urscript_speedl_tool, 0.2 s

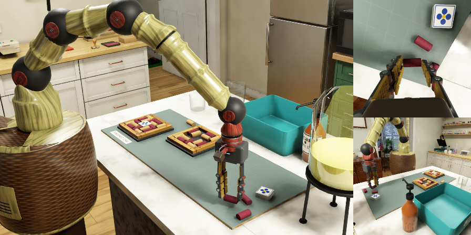R 137 770 1159, 0 100 0, 85 0 -52, 44. Base. Camera 832, -2 40 92, 100 5 0

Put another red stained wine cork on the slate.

speedl(in_tool([0.042, -0.041, -0.085, -0.01, 0.00, 0.04]), a=5)
rq_move(177)
set_base([0.000, 0.000, 0.00])
